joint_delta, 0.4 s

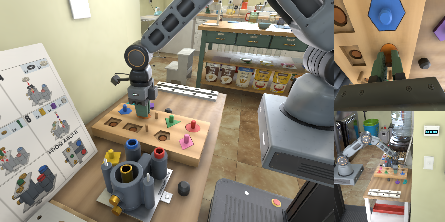R joints -15 45 90 1 46 7, 554 130 54, 0 1 -100, 12 -99 -1, 13. Torso joints 511. Base. Camera 302 573 380, 30 -79 -54, -93 -36 2

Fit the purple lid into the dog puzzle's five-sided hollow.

R500495501500504500513 B500500500
